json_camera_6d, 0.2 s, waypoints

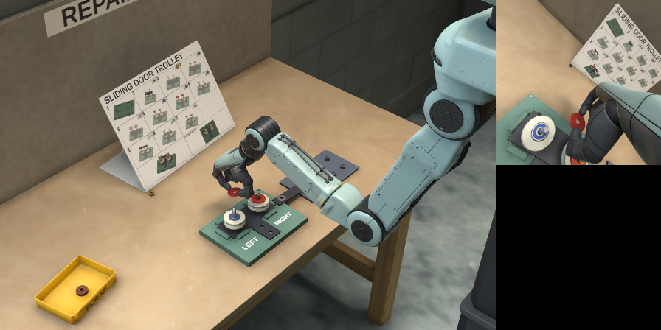R -32 75 2028, 15 79 59, -73 -32 61, 18, tips 23 30 128, 23 81 130, 8 53 78, -13 50 70. Base. Camera 1390, 1 -79 -62
{"arm": {"position": [-0.032, 0.075, 2.028], "rotation": [-0.673, 0.518, -0.528, -0.725, -0.319, 0.610], "gripper": 0.018, "thumb": [0.023, 0.030, 0.128], "index": [0.023, 0.081, 0.130], "middle": [0.008, 0.053, 0.078], "ring": [-0.013, 0.050, 0.070]}, "base": [0.000, 0.000, 0.000]}

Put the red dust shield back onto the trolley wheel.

{"arm": {"position": [-0.032, 0.069, 2.002], "rotation": [-0.674, 0.518, -0.527, -0.723, -0.318, 0.613], "gripper": 0.016, "thumb": [0.022, 0.031, 0.128], "index": [0.023, 0.078, 0.129], "middle": [0.008, 0.053, 0.078], "ring": [-0.013, 0.050, 0.069]}, "base": [-0.001, 0.000, 0.000]}
